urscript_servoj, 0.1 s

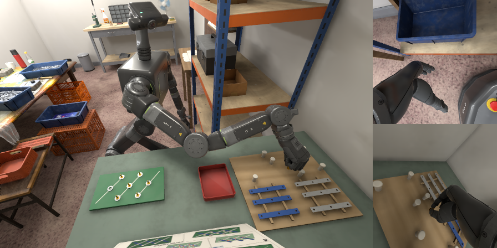R joints 67 26 -32 65 12 -93 52, 669 -360 902, 0 0 -100, 71 -70 0, 0, tips 15 38 124, 16 55 125, 7 44 73, -10 40 64, -22 39 58. L joints -1 42 -61 48 56 -7 65, 103 400 347, -26 -48 -84, -57 -62 54, 96, tips 15 12 123, 21 -106 124, 4 -106 125, -13 -107 122, -28 -104 102. Torso joints 239. Base. Camera 355 -801 1472, -14 75 -65, 99 13 -6
servoj([1.1672, 0.4538, -0.5501, 1.1339, 0.2181, -1.6153, 0.9135]) # right
rq_move(255) # right
set_thumb([0.015, 0.038, 0.124]) # right
set_index([0.016, 0.055, 0.125]) # right
set_middle([0.007, 0.044, 0.073]) # right
set_ring([-0.010, 0.040, 0.064]) # right
set_little([-0.022, 0.039, 0.058]) # right
servoj([-0.0246, 0.7306, -1.0732, 0.8304, 0.9787, -0.1164, 1.1349]) # left
rq_move(0) # left
set_thumb([0.015, 0.012, 0.123]) # left
set_index([0.021, -0.106, 0.124]) # left
set_middle([0.004, -0.106, 0.125]) # left
set_ring([-0.013, -0.107, 0.122]) # left
set_little([-0.028, -0.104, 0.102]) # left
set_torso([0.239])
set_base([0.000, 0.000, 0.0000])

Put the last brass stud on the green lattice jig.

servoj([1.1114, 0.5548, -0.4964, 1.3065, 0.3170, -1.6592, 0.8014]) # right
set_thumb([0.015, 0.039, 0.124]) # right
set_index([0.016, 0.054, 0.125]) # right
set_middle([0.007, 0.044, 0.072]) # right
set_little([-0.021, 0.039, 0.058]) # right
servoj([-0.0264, 0.7305, -1.0693, 0.8316, 0.9749, -0.1177, 1.1359]) # left
set_base([0.000, 0.000, 0.0002])
